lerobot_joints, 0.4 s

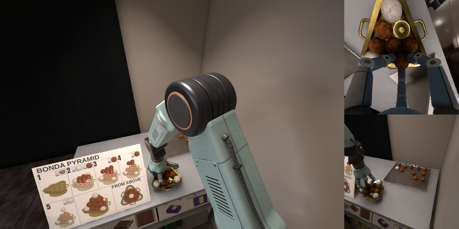R joints -8 27 118 -2 28 -96, 411 61 73, 0 0 -100, -28 96 0, 30, tips 0 -23 146, 19 11 146, -20 12 146. Torso joints 291. Base. Camera 49 170 739, 72 -37 -59, -46 -89 0
{"j1.pos": -8.2, "j2.pos": 26.5, "j3.pos": 118.4, "j4.pos": -2.5, "j5.pos": 28.2, "j6.pos": -95.9, "grip.pos": 21, "thumb_x.pos": 0.0, "thumb_y.pos": -23.2, "thumb_z.pos": 146.0, "index_x.pos": 18.8, "index_y.pos": 10.8, "index_z.pos": 146.2, "middle_x.pos": -20.3, "middle_y.pos": 11.7, "middle_z.pos": 145.8, "t1.pos": 291.3, "forward.pos": 0.0, "left.pos": 0.0, "turn_left.pos": 0.0}

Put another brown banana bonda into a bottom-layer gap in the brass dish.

{"j1.pos": -8.1, "j2.pos": 27.1, "j3.pos": 118.3, "j4.pos": -2.3, "j5.pos": 27.7, "j6.pos": -96.1, "grip.pos": 10, "thumb_x.pos": 0.0, "thumb_y.pos": -20.1, "thumb_z.pos": 145.0, "index_x.pos": 14.8, "index_y.pos": 8.1, "index_z.pos": 144.4, "middle_x.pos": -16.6, "middle_y.pos": 9.9, "middle_z.pos": 144.4, "t1.pos": 291.3, "forward.pos": -0.2, "left.pos": 0.1, "turn_left.pos": 0.0}
